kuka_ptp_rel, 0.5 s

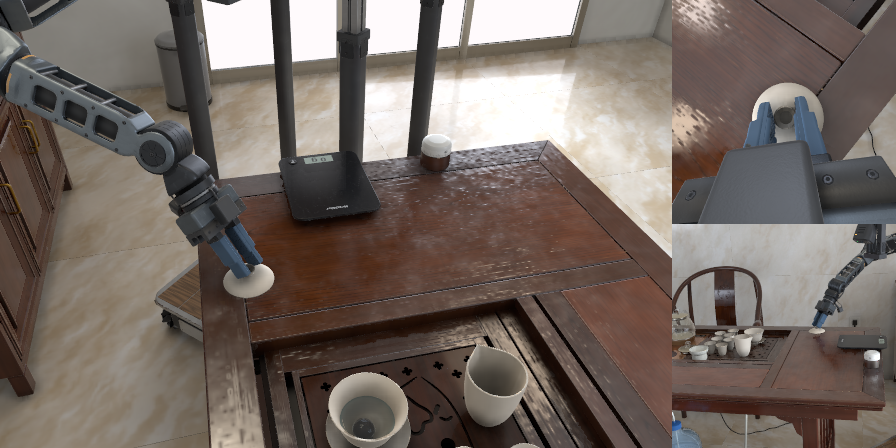R joints 17 77 -120 114 -132 34 -156, 627 384 35, -2 61 -79, 100 4 1, 23. Torso joints 346. Camera 1133 871 655, -67 -42 -62, -53 85 0

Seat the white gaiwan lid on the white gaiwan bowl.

PTP_REL {A1 -0.24, A2 2.11, A3 2.23, A4 2.14, A5 1.17, A6 1.76, A7 1.53}
GRIP(19.0)
